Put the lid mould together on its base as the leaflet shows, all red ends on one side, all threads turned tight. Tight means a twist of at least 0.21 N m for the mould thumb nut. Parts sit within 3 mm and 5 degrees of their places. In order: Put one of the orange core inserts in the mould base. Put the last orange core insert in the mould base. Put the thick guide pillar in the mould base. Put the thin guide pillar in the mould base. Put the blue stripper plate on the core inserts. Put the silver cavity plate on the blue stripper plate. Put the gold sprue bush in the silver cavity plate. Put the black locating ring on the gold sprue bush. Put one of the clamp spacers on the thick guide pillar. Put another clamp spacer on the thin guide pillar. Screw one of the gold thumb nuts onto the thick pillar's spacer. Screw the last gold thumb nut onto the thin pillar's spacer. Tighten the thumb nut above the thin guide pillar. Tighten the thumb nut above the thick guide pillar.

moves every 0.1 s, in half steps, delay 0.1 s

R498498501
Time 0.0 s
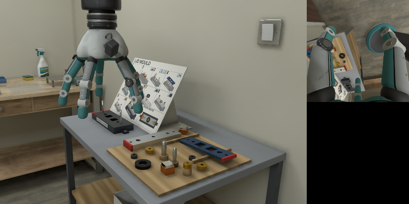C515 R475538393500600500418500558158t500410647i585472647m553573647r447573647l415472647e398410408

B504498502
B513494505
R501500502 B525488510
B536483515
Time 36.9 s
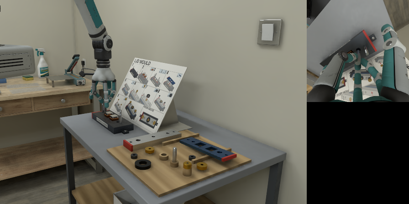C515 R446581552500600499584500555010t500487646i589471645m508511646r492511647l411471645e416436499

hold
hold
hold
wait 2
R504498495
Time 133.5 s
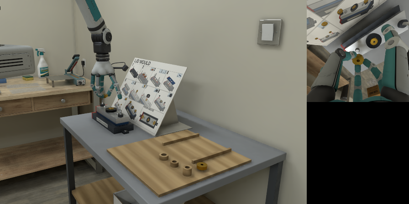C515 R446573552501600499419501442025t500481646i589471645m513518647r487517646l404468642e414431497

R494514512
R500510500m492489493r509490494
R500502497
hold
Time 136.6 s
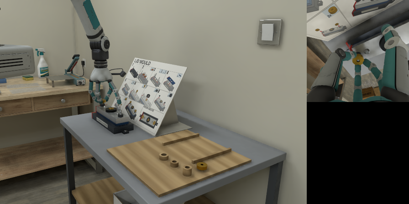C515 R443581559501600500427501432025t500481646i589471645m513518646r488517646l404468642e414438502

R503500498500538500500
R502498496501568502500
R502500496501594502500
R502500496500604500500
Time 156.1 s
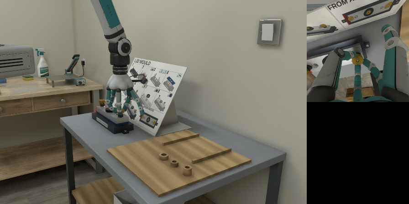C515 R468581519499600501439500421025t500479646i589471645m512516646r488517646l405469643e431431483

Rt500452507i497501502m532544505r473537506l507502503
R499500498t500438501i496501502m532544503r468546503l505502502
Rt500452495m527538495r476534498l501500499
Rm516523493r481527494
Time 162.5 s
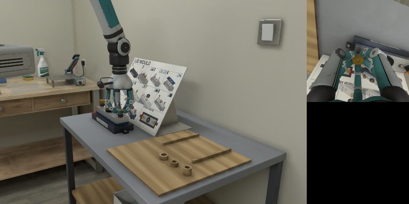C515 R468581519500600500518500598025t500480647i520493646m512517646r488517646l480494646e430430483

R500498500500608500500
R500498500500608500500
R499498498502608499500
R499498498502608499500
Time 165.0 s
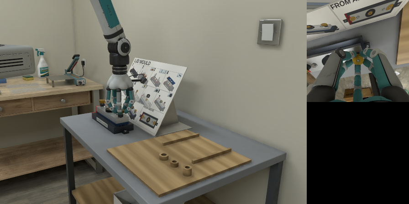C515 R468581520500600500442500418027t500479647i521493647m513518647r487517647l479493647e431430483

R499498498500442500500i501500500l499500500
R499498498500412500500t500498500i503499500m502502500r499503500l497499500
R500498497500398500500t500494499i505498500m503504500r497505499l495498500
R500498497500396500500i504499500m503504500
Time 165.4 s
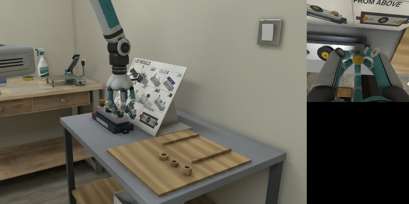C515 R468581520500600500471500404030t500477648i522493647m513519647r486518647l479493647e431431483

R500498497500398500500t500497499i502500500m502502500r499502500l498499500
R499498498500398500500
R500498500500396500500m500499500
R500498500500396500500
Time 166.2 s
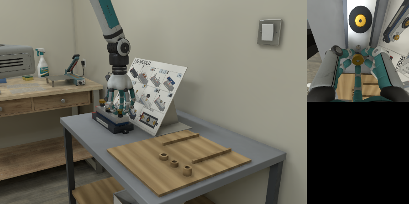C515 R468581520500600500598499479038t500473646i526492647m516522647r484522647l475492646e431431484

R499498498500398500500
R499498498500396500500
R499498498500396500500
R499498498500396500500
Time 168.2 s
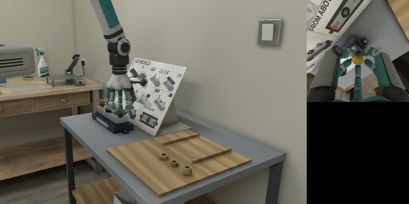C515 R468581519500600500412500452038t500473646i526492647m516522647r484522647l475492646e431431483

hold
Ri499500500r500499500
R502500499500504500500t500504500i496501500m497497500r502496500l503501500
R502500499500508500500t500505500i495501500m497496500r503496500l505501500
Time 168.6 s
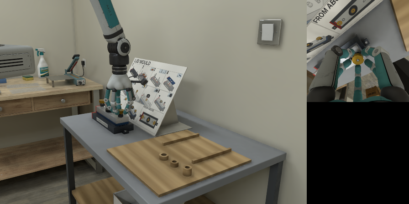C515 R468581519500600500417500445038t500473646i526492647m516522647r484522647l475492646e431431483

R499498498500516500500i495501500m497496500r503496500
R498498497500528500500t500505500i495501500m497495500r503496500l505502500
R499498498500560500500t500503500i495502500m496495500r503495500l505502500
R500498497500590500500t500500499i499501500m499499500r500499500l505502500
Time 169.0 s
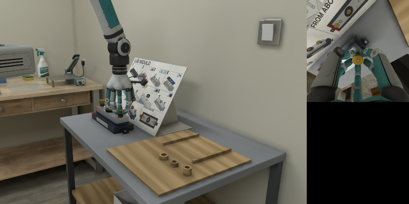C515 R468581520500600500410500456029t500477647i521493647m513518647r487518647l479493647e431431483

R499498498500602500500t500503498i496502497m497496497r502496497l503501498
R499500498500604500500t500507497i491503495m494492495r505492495l508502495
R499500498500606500500t500510496i487505493m491489493r508488493l512503493
R500498497500606500500l513503493
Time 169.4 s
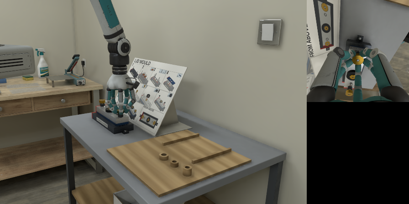C515 R468581520500600500403500526027t500478646i520492647m513517647r488518647l480494647e431431483

R499498498500604500500i488506494
R499498498500604500500m493490494r506488494
R499498498500606500500i489506494
R499498498500606500500
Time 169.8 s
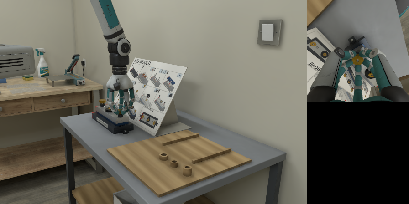C515 R468581520500600500442500581026t500479646i519493646m512516647r489518647l480494646e431431483

R499498498500606500500
R499498498500606500500
R499498498500604500500
R499498498500604500500
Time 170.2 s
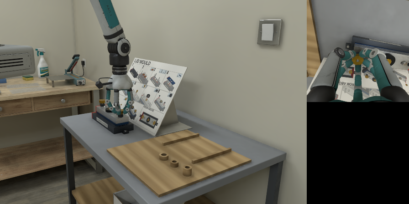C515 R468581520500600500527500596026t500479646i519493646m512516647r488517647l480494646e431431484

R499498498500606500500
R499498498500606500500r506487493l513502493
R499498498500606500500
R499498498500606500500
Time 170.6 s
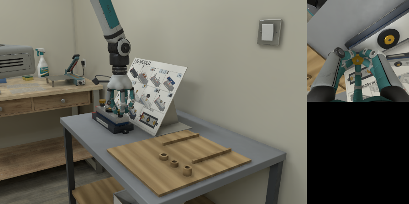C515 R468581520500600500587500549026t500479646i519493646m512516647r488517647l480494646e431431484

R499498498502604499500
R499498498502604499500
R499498498500606500500
R499498498500606500500
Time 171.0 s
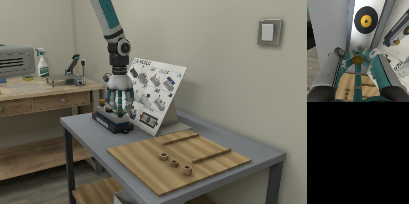C515 R468582520500600500596500473026t500479646i519493646m512517647r488517647l480494646e431431484

R499498498500606500500
R499498498500606500500
R499498498500604500500
R499498498500604500500
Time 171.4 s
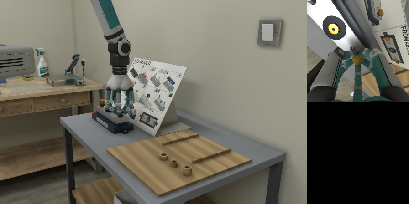C515 R468582519500600500557500418026t500479646i519493646m512517647r488517647l480494646e431431484

R499498498500606500500
R499498498500606500500
R499498498500604500500
R499498498499578498500
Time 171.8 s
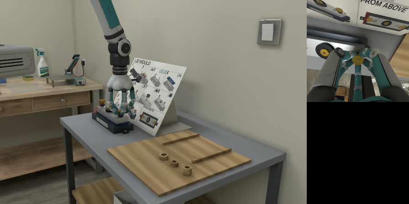C515 R468582519499600500472500404026t500479646i519493646m512517647r488517647l480494646e431431483

R499498498499536498500
Rm494489494r505487493
hold
Ri490506495m495490494l512502494
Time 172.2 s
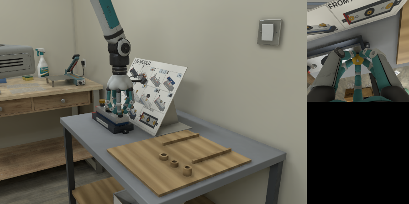C515 R468582519500600500440500420026t500479646i519493646m512517647r488517647l480494646e431431484

R499498498500498500500t500504498i495503497m497495497r502494497l506501497
R499498498500496500500t500499500i499500500m499500500r501500500l500501500
R499498498500488500500i501500500m500501500r500501500l499500500
R499498498500478500500r500501500
R499498498501454502500t500499500i501500500m501500500r499501500l499500500
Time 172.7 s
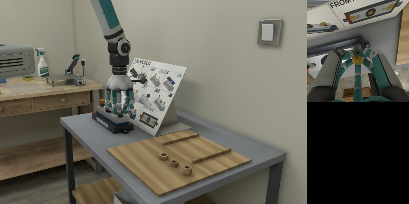C515 R468582519500600500444500417029t500477647i520493647m512518647r487518647l479493647e431431484

R499498498501422502500t500499500i501499500m502501500r499501500l499500500
R502498499502402499500t500496499i504498499m504503499r497503499l496499499
R500500500502398499500t500497500r498503500l496499499
R499500498500396500500t500498500m502502500
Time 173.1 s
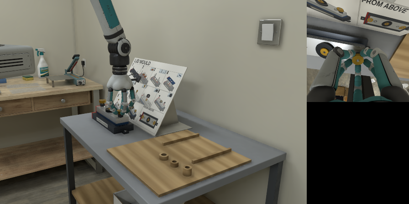C515 R468581519500600500483500401031t500476647i522493647m513519647r487519647l478493647e431431484

R499498498500396500500m501502500r499502500
R500498497500396500500r499501500l499500501
R500498497500398500500
R500498497500398500500
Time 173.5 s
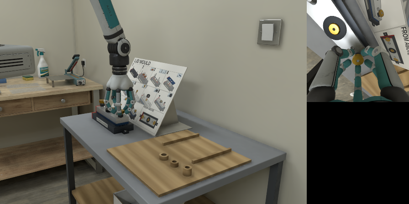C515 R468582520500600500565500424038t500473647i525491646m516522646r485522647l474492646e431431484

R499498498500396500500
R499498498500396500500
R499498498500396500500
R499498498500396500500
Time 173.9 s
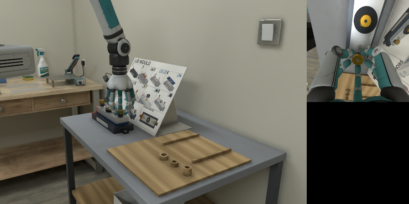C515 R468582519500600500600500491038t500473647i525491646m516522646r484522647l474492647e431431484

R499498498500396500500
R500498497500398500500
R500500497500398500500
R500500500500396500500
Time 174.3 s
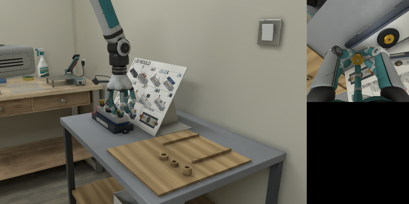C515 R468581519500600500577500563038t500473647i525491646m516522646r484522647l474492647e431431483

R500498500500396500500
R499498498500396500500
R500498497500396500500
R499498498500398500500
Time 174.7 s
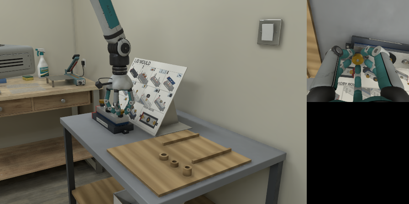C515 R468582520500600500511500599038t500473647i525491646m516522646r484522647l474492647e431431484

R499498498500398500500
R499498498500396500500
R500498497500396500500
R500498497500396500500
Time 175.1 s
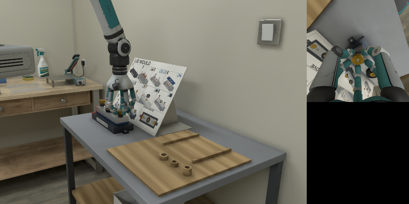C515 R468582520500600500446500584038t500473647i525491646m516522646r484522647l474492647e431431483

R499498498500396500500
R499498498500396500500
R499500498500398500500
R499500498500398500500
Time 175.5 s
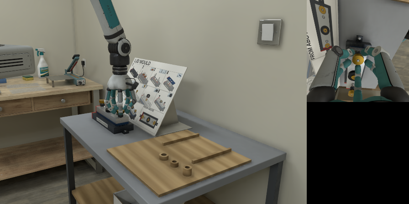C515 R468581520500600500401500512038t500473647i525491646m516522646r484522647l474492647e431431484

R499498498502398499500
R499498498502426499500
R499498496500468500500
hold
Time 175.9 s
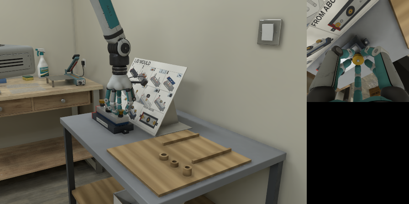C515 R468582520500600500416500446038t500473647i525491646m516522646r484522647l474492647e431431484

hold
R500498500500504500500t500501500r500499500l501500500
R500498500500508500500t500504500i497501500m498497500r502496500l504501500
R499498498500516500500t500505500i496502500m498496500r503496500l505501500
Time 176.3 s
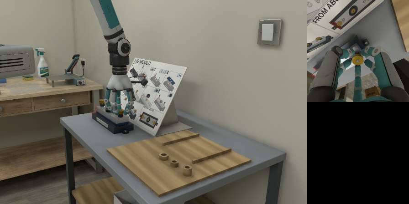C515 R468582520500600500417500445038t500473647i525491646m516522646r484522647l474492647e431431484

R498498497500530500500t500505500m498496500r503496500l505501500
R499498498500560500500t500505500i496502500m497496500r503496500l505502500
R500498497500588500500t500501500i496501500m497496500r503496500l505502500
R500500497500602500500m499500500r501499500l506502500
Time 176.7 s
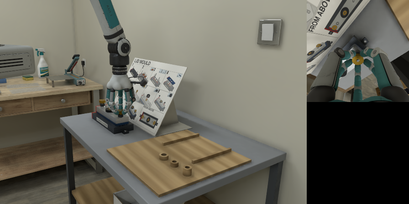C515 R468581520500600500405500468029t500478647i522493646m514519647r487518647l479493647e431431484

R499500498500606500500t500504498i498501499m498497498r502497498l503501498
R499500498500606500500t500508497i495503497m495494496r505493496l508502496
R498500497500606500500t500511495i490505494m493490494r507489493l511503493
R498500497500606500500t500511495i489505494m492489494r507488493l513503493
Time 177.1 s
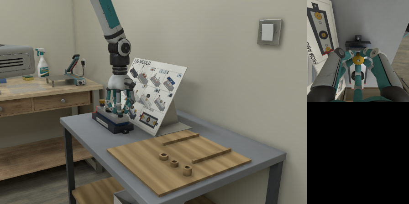C515 R468582520500600500410500544028t500478647i521493647m513518647r488518647l481494647e431431484

R498498497500606500500m493489494
R498498497500604500500
R499498498500604500500r506489494
R499498498500606500500
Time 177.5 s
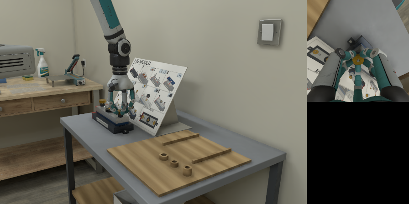C515 R468582519500600500467500595026t500479647i520493646m512518646r488517646l481494647e431431484

R497498500500606500500
R497498500500606500500m495489495l511504494
R499498498500606500500
R499498498500604500500
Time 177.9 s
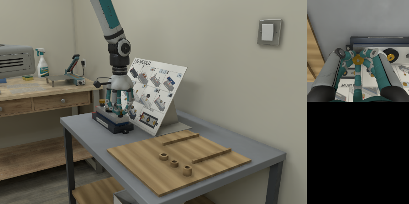C515 R468582519500600500545500590026t500479647i520493646m512518646r488517646l481494647e431431484

R498498501500604500500
R500498500500606500500
R500498500502606499500
R500498500502606499500
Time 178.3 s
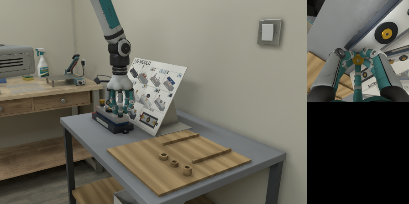C515 R468582519500600500595500532026t500479647i520493646m512518646r488517646l481494647e431431484

R500498500500606500500
R500498500500606500500
R500498500500604500500
R500498500500604500500m496488494r505488494
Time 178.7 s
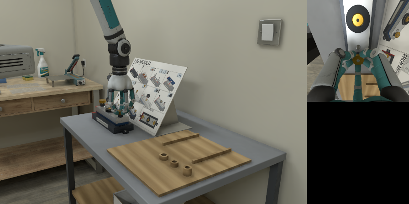C515 R468582519500600500589500455026t500479647i520493646m512518647r488517646l481494647e431431484

R500498500500606500500
R502498499499606498500
R502498499499606498500
R502498499502604499500
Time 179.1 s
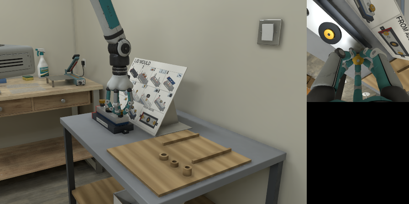C515 R468582519500600500531500405026t500479647i520493646m513517646r488517647l481494647e431431484

R502498499502604499500
R500498497500606500500
R500498497500578500500
R500498497500536500500
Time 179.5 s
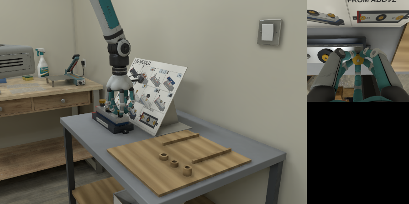C515 R468582520500600500454500411026t500479647i520493646m513517646r488517647l481494647e431431484

hold
hold
R500498497500496500500t500507497i493503497m497492496r504492496l508503496
R500498497500492500500t500502499i498501499m499498499r501498499l503501499
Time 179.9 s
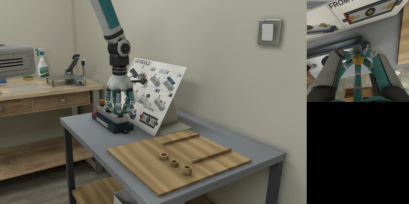C515 R468582520500600500440500420026t500479647i520493646m513517646r488517647l481494647e431431484

R500498497500484500500t500499500i501500500m501500500r500501500l499500500
R500498497500470500500m501500500r500501500
R500500497500440500500t500499500i501499500m501500500r500501500
R500500497500410500500t500499500m501500500r500501500l499500500
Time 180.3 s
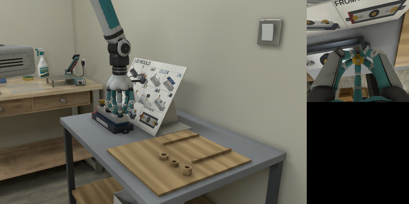C515 R468582520500600500451500413029t500478647i521493646m513519647r487518647l480493647e431431484

R499498498500396500500t500497500i503499500m502502500r498503500l497500500
R499498498500394500500t500495500i505498500m503503500r497504499l495500499
R499498498500394500500m502503500
R500498497500394500500i502499500
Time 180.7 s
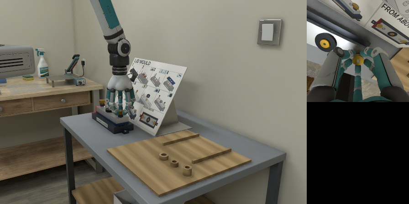C515 R468582520500600500521500402034t500475647i524492646m515520647r486520647l477492647e431431484

R500498497500392500500t500500499r499500500l499499500
R499498498501392502500
R499498498501394502500
R500498497500394500500
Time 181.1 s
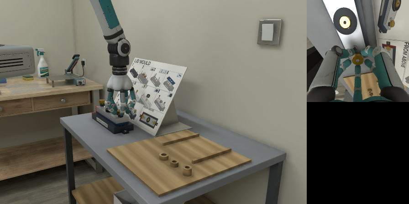C515 R468582520500600500585500448038t500473647i526491646m516522647r484522646l474492647e431431484

R500498497500394500500
R499498498500394500500
R499498498500394500500
R499500498500394500500
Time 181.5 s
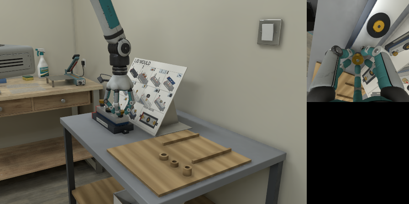C515 R468582519500600500599500514038t500473646i526491646m516522647r484522646l474491647e431431484

R499500498500394500500
R499498498500394500500
R499498498500394500500
R499498498500394500500
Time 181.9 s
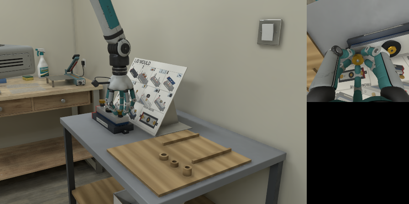C515 R468582519500600500559500581038t500473646i526491646m516522647r484522646l474491647e431431484

R502498499500394500500
R502498499500394500500
R499498498500394500500
R498498497500394500500
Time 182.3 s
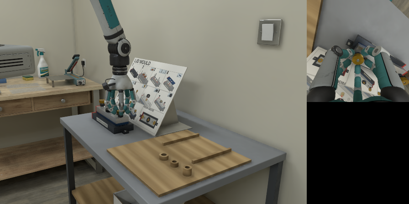C515 R468582520500600500474500596038t500473646i526491646m516522647r484522646l474491647e431431484

R499498498500394500500
R499498498500394500500
R499498498500394500500
R500498497500394500500
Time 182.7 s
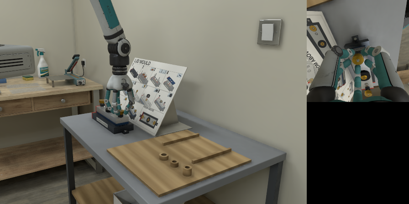C515 R468582520500600500413500549038t500473646i526491646m516522647r484522646l474491647e431431484

R500498497500394500500
R499500498500424500500
R499500498500468500500
hold
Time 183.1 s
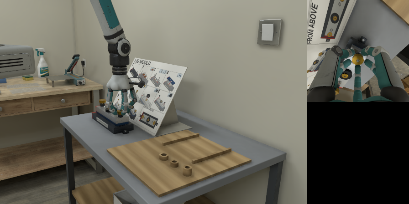C515 R468582520500600500402500480038t500473646i526491646m516522647r484522646l474491647e431431484

hold
R500498497500504500500t500502500i499501500m498497500r501499500l502501500
R499498498500508500500t500504500i496502500m497495500r503497500l505502500
R499498498500510500500t500504500
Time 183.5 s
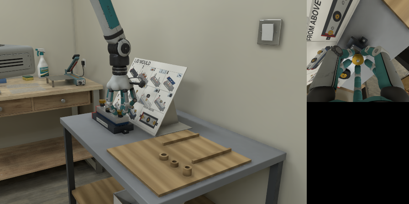C515 R468582519500600500403500478038t500474646i526491646m516522647r484522646l474491647e431431484

R499498498500514500500t500504500i496501500m497495500r503497500l505502500
R500498497502528499500t500504500i496501500m496495499r503496500l505502500
R500498497502544499500t500499500i496501500m499499499l505502500
R499498498500570500500t500499500i496502500r499500500l501500500
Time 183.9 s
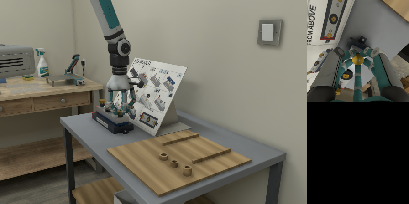C515 R468582520500600500400500491029t500477647i522493646m513518648r487519647l479494647e431431484

R500500500500592500500t500504498i496502498m495494497r503495497l507501497
R499500498500600500500t500513494i485506491m488485491r510485491l518505490
R499500498500602500500t500520489i475509483m483477483r516477483l527508482
R500498497500604500500t500521488i472510481m481475480r517475481l530509479
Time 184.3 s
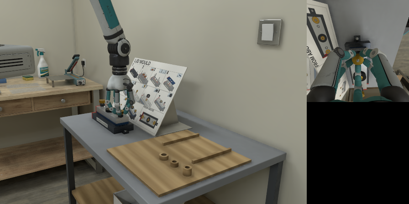C515 R468582520500600500414500550026t500478646i520493647m512516647r488518646l480495647e431431484

R500498497500604500500
R500498497500604500500i474511482l530507480
R499498498500604500500
R499498498500604500500i475512482
